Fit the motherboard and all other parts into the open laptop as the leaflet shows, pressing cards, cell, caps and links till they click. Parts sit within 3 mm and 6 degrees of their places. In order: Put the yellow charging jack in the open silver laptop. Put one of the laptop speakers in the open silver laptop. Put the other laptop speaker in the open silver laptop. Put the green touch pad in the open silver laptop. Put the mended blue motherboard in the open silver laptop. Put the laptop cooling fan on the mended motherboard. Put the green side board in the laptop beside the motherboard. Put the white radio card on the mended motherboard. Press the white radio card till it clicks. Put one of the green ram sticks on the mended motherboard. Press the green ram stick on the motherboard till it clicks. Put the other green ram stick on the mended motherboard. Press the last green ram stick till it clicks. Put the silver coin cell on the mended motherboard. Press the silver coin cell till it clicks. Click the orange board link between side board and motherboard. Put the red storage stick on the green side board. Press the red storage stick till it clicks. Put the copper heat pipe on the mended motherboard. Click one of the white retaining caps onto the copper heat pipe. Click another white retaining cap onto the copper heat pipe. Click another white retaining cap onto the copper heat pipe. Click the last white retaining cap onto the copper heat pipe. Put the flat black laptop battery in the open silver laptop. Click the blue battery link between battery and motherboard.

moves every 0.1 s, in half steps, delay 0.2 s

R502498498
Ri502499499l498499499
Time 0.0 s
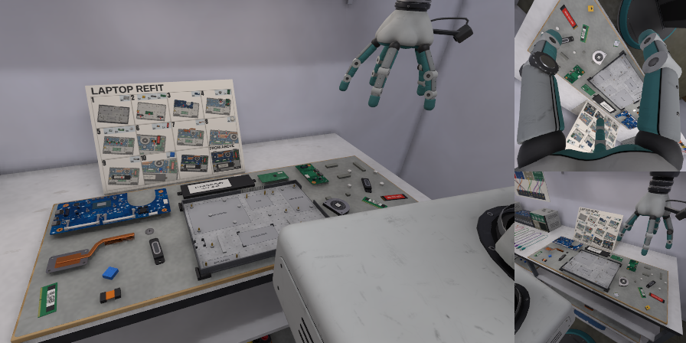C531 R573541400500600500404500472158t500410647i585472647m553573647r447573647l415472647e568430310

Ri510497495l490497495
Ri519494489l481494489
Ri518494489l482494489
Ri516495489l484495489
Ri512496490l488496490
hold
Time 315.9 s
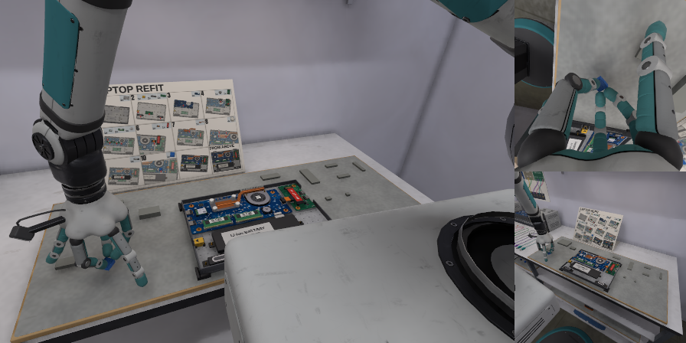C531 R436612345500600500523500597011t500486645i594469644m508512645r493511646l409470644e490468316

hold
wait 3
R515486507500496500500
R532474516500492500500
R558472528500488500500
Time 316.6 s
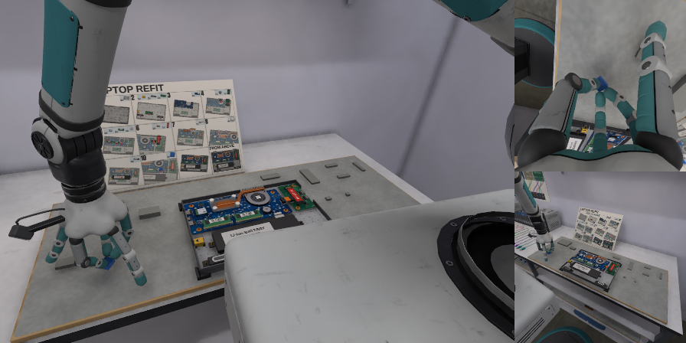C531 R436611345500600500523500597011t500486645i594469644m508512645r493511646l411471645e490467316

R581476538500482500500
R594482546500480500500
R597486549500478500500
R599490549500478500500
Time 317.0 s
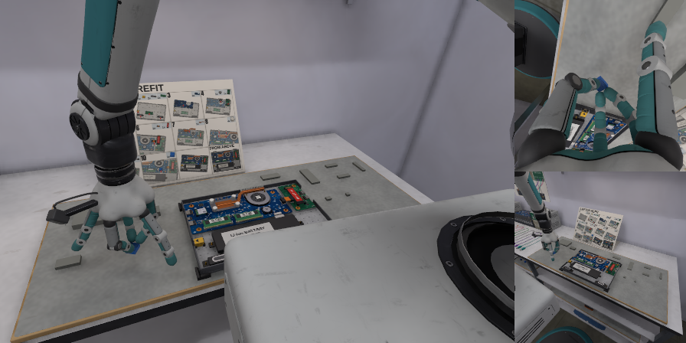C531 R449606352500600500512500599011t500486645i594469644m508512645r493511646l411471645e497461318

R601492550500478500500
R599494549500478498500
R599496549502480498500
R599498549502480500500
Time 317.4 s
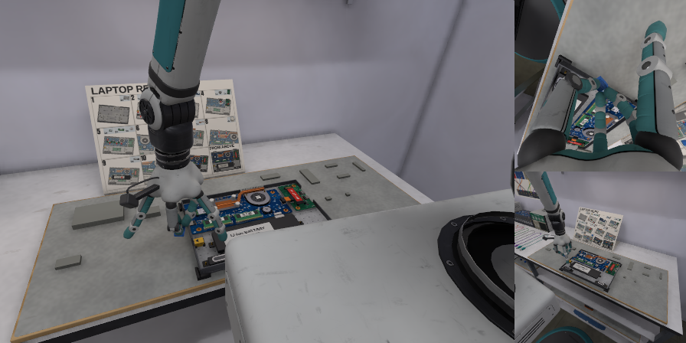C531 R470605363499600499496501600011t500486645i594469644m508512645r493511646l411471645e508456325

R601500550500480500500
R599500549500480498500
R599502549500482498500
R599506549500482498500
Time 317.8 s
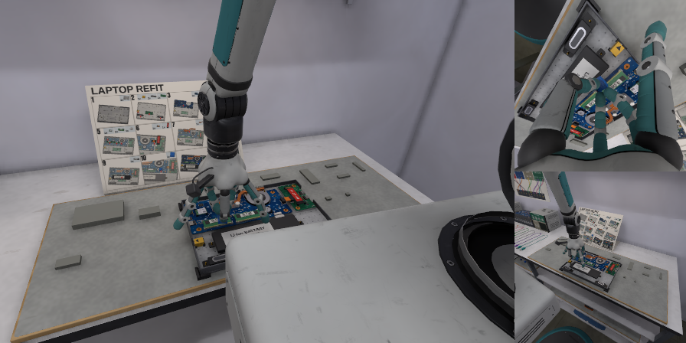C531 R491605374499600499481500598011t500486645i594469644m508512645r493511646l411471645e519453332

R597510549502484498500
R588512543502488500500
R575512535500492500500
R555512525500496498500
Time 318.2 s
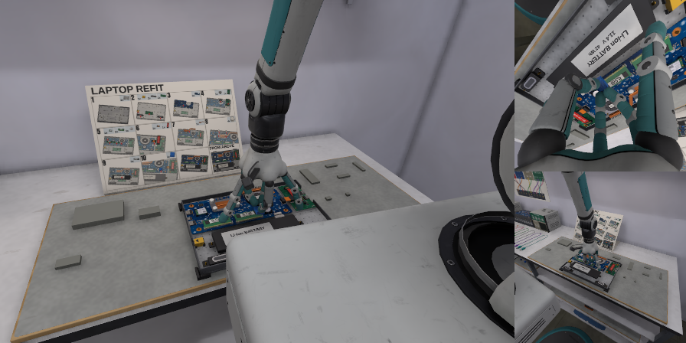C531 R511607384500600500469500595011t500486645i594469644m508512645r493511646l411471645e530454339

R533512518
R519510509
R510508502
R504504499
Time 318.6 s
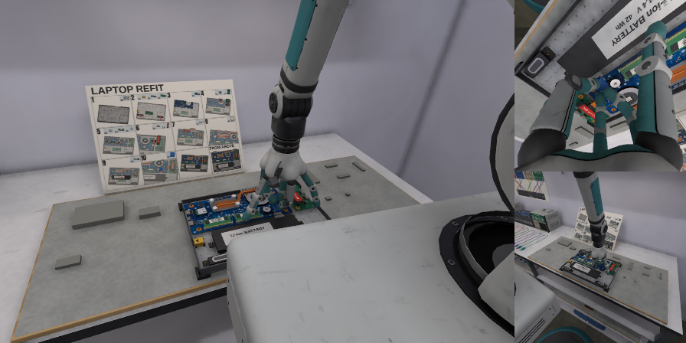C531 R521610390500600500466500594011t500486645i594469644m508512645r493511646l411471645e536457344

hold
hold
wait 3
R502502500
R502506500
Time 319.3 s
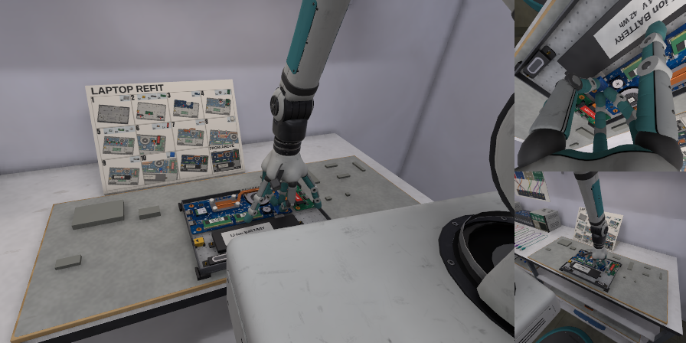C531 R522611390500600500466500594011t500486645i594469644m508512645r493511646l411471645e536457345

R502510500
R502510498
R502508498
R502506498
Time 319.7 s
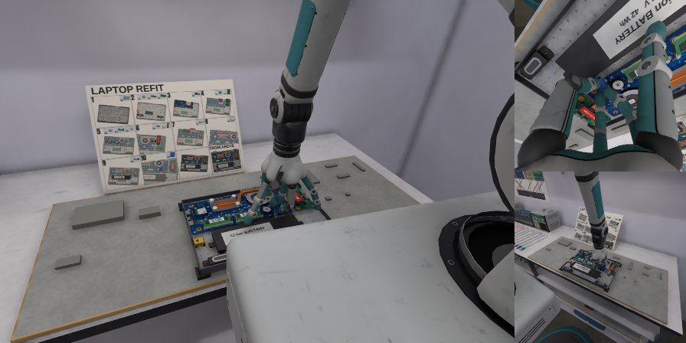C531 R522612390500600500466500594011t500486645i594469644m508512645r493511646l411471645e536459346

R502508498
R502508498t500504498
R502510498
R502514498
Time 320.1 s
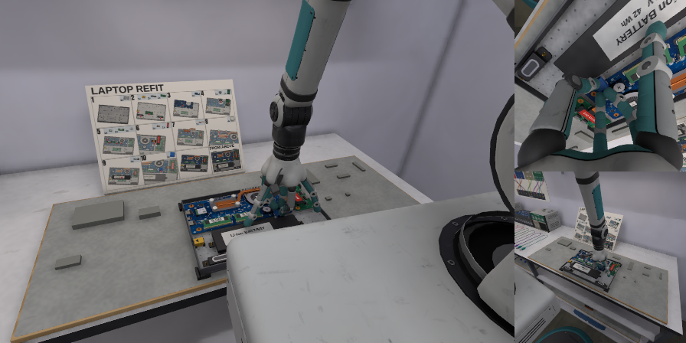C531 R522614390500600500466500594011t500486645i594469644m508512645r493511645l411471645e536460347

R500516498
R500518498
hold
hold
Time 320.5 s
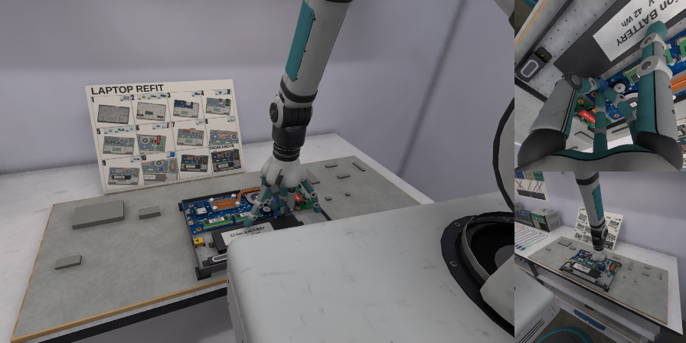C531 R522614390500600500466500594011t500486645i594469644m508512645r493511645l411471645e535460347

R502512498
R502506498
R502504498
R500504498502502502500
hold
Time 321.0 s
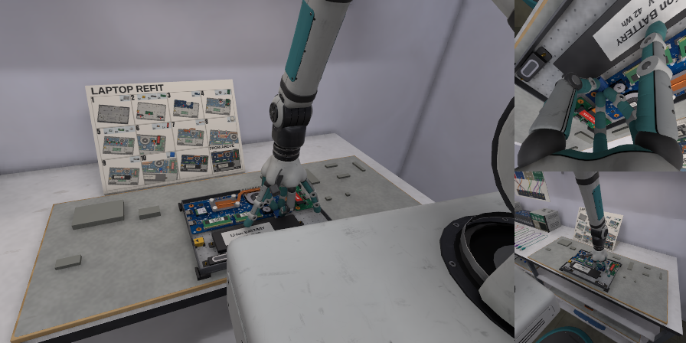C531 R522614390500600500466500594011t500486645i594469644m508512645r493511645l411471645e535460347

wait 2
R502502498t500503499i506498496r501498499l498499499
R502500498t500499500i511496492m501501500r498501500l489496494
R500496498t500494501i516495487m504504501r496505501l484495490
R500494498t500493501i515495488m505505501r495506501l480494487
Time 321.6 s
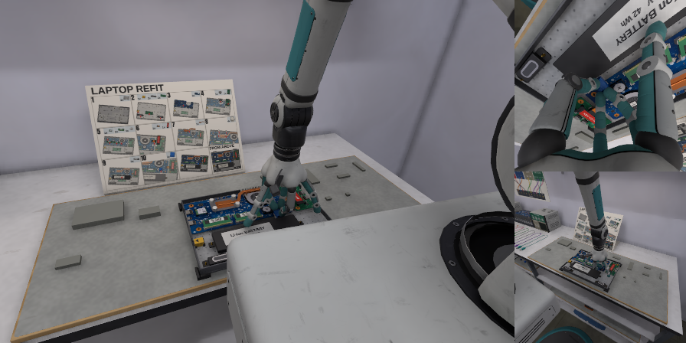C531 R522614390500600500467500594011t500486645i595469643m508512645r493511645l411471645e536460347

R502488498i512496490
R502482498t500497501i507498494m502503501l491497493
R502476498i506498495l496498496
R502478498i503499497l498499498
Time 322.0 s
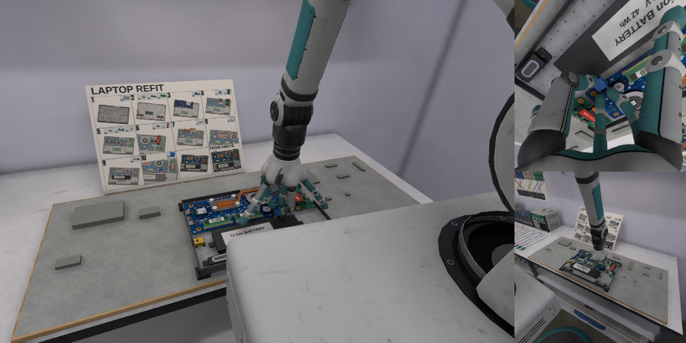C531 R522613390500600500467499594023t500480646i608465634m512516646r489516646l391465633e536459346

R502482498
R502488498l498500498
hold
hold
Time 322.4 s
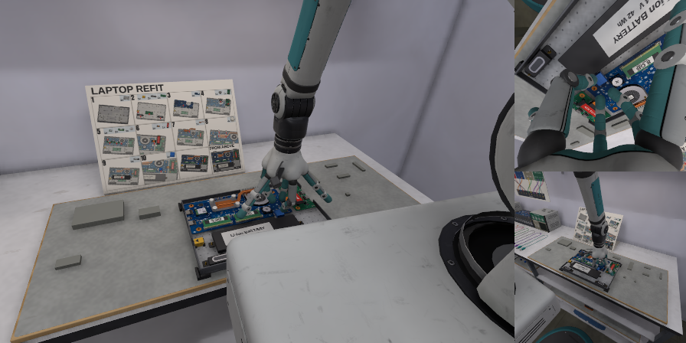C531 R522609390500600501467499594026t500479647i612464630m512517647r488517646l389464631e537456344

Rl497499497
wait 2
R502476498t500497500m502503500r498503500
R501452496t500493500m504506500r496506500l498499498
R496428487t500490500m506508500r494509500
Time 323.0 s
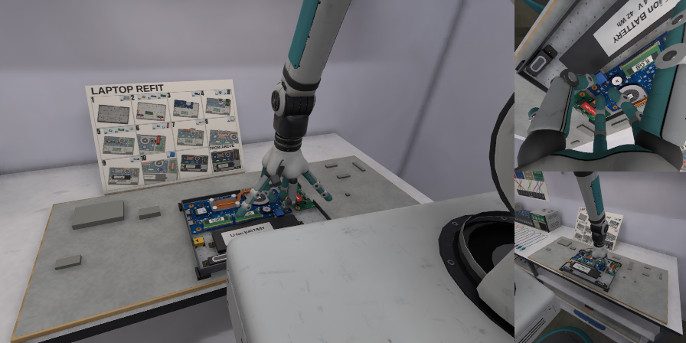C531 R522608390500600500467499594026t500479647i613463629m512517647r488517646l388464630e537456343

R493416479t500489500m507509500r493510500
R491414472498500500500t500489500m507510500r493510500l500500499
R489422470t500489500m507510500r493510500
R490442474t500489500m507510500r493510500
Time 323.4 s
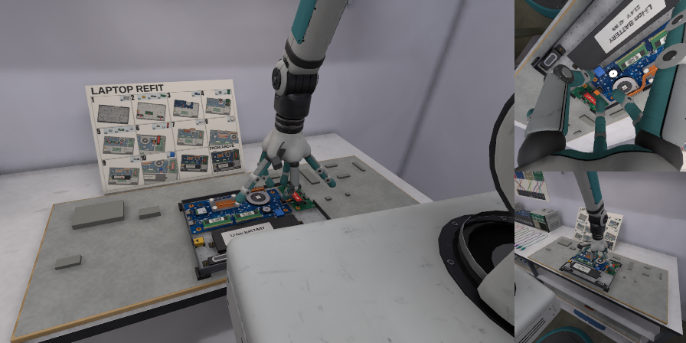C531 R521595388499600501467499595044t500469647i613463629m517524646r483524646l387463629e539447334

R493460481t500492500l497499497
R496476487l496499496
R499486492l496499496
Rl498499498
